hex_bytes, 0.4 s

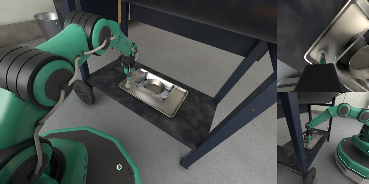R -3 566 613, 4 100 8, 98 -5 17, 0. Camera 770, 8 70 71, 99 -11 0

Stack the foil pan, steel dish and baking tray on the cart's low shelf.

877786816801810804000
